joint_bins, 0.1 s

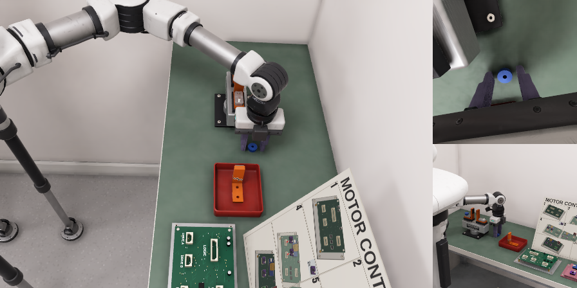R joints -45 91 95 84 88 86 -129, 821 37 17, -1 0 -100, 100 1 -1, 38. Torso joints 633. Base. Camera 682 -535 781, 5 60 -80, 100 0 6

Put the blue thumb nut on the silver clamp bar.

128 128 128 127 128 128 128 37 128 128 128 128
